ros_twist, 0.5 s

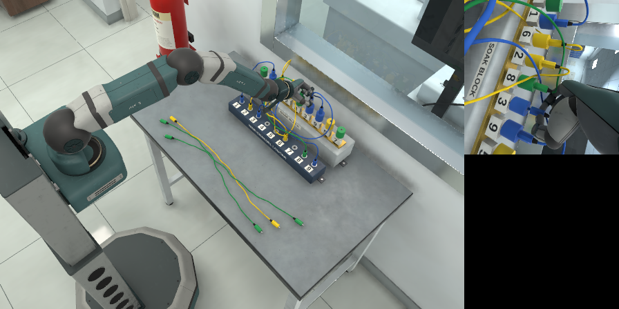R 830 -214 986, 46 -69 -56, 82 57 -3, 2, tips 17 34 106, 18 58 108, 7 45 65. Base. Camera -70 -766 2125, 38 42 -82, 73 -68 -1

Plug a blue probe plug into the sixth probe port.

twist: {linear: {x: -0.007, y: 0.002, z: -0.023}, angular: {x: 0.14, y: 0.11, z: -0.08}}
gripper: {position: 0.000}
thumb: {thumb_x: 0.004, thumb_y: 0.029, thumb_z: -0.021}
index: {index_x: 0.006, index_y: -0.024, index_z: -0.020}
middle: {middle_x: 0.000, middle_y: 0.000, middle_z: -0.005}
cmd_vel: {linear: {x: 0.000, y: 0.000}, angular: {z: 0.000}}
